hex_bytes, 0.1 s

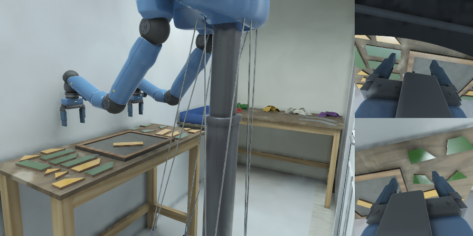R -267 281 1648, 0 100 0, 51 0 86, 94. L -522 266 1268, 0 100 0, 54 0 84, 94. Base. Camera 388, 0 18 98, 100 -2 0

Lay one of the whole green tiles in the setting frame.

81D87A84C8008006E25727CF73C85B8008007E3572800800800
